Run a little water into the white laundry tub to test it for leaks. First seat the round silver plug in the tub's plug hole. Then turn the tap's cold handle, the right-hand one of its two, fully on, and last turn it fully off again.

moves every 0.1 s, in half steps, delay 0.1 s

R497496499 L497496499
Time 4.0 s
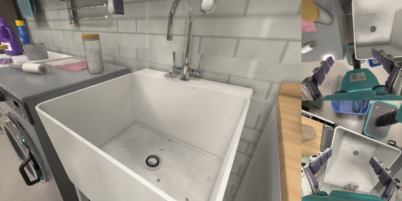C525 R501495309500600500412500548116e411386280 L435479406500600500588500453116e354392341

R497498499
R497502499
R496508499e503512501 Le500512500
R496516499e500522500 L496496499e497520499
R496524499e500530500 Le495528498
R497530499e500536500 Le494534496
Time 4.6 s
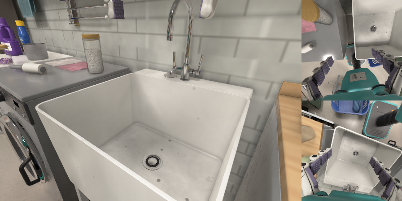C525 R501497309500600500412500548116e411389280 L435479406500600500588500453116e354394340

R497536499e503540501 Le494538496
R497542499e503546501 L497496499e494544496
R497546499e502552499 Le494548496
R497550499e502554499 Le494552496
R497552499e503556501 Le495554498
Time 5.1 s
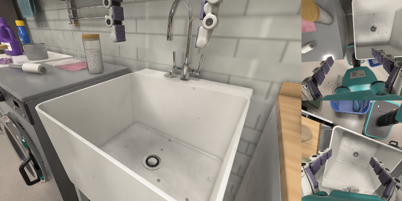C525 R501505309500600500412500548116e411396280 L435479406500600500588500453116e353400339

R497554499e503556501 Le497556497
R497556499e503558501 Le497556499
R497556499e503558501 Le500558500
R496554499e503558501 Le500558500
R496552501e500558500 Le501558502
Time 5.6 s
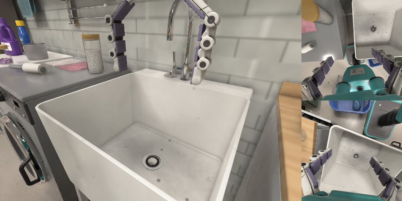C525 R501518309500600500412500548116e412409280 L435479406500600500588500453116e352413338

R496548501e498556501 Le503558501
R498544501e500552500 Le503554503
R497538499e500546500 Le503548503
R497532499e500538500 Le503540503
R497526499e503530501 L497500499e503532503
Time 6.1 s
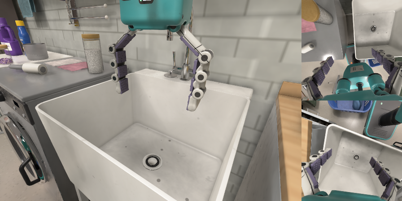C525 R501527309500600500412500548116e411419280 L435479406500600500588500453116e352423339

R497520499e503522501 Le503524503
R497512499e503514501
hold
hold
L496498499
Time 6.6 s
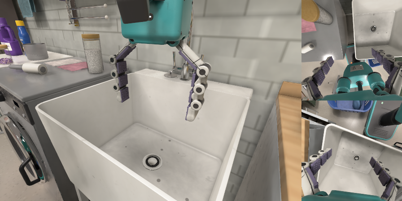C525 R501530309500600500412500548116e411422280 L435479406500600500588500453116e352426339

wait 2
R493498511499496498500 L492498501
R490498527497490499494 L486498503
R481500555492480496500 L475498507
R475500582490470495488 L463498510
R469502606487460494500 L452498514
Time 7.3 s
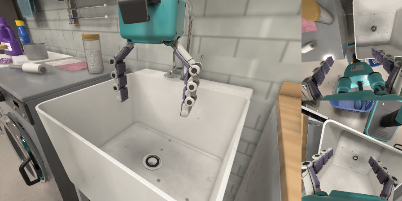C525 R499531316501600497408503540104e412422280 L432480407500600500588500453116e351426338

R466502622485456494494 L444496517
R466504628485452493500 L439496519
R469504631485452493495 L437496520
R473502632485450493500 L437498520
R478502632485452494495 L437498520
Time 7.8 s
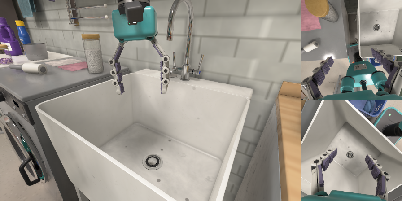C525 R493532341509599487401510509092e418423287 L421479411500600500588500453116e345424336

R482502631485450494500 L443498518
R488504631485452494495 L448498516
R492504632485450493500 L460498512
R499504632485452493494 L471498508
R502502630485452493500 L482496504
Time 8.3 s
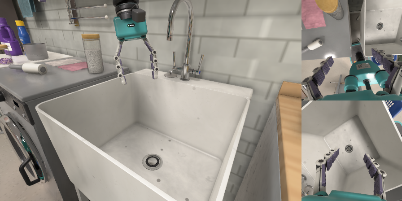C525 R492533367518596480404513474074e426426302 L412480414500600500588500453116e342423334

R508502628485452494495
R513502629485450494500
R517504630485450493495
R521504630485450493500
R525504629487450492494
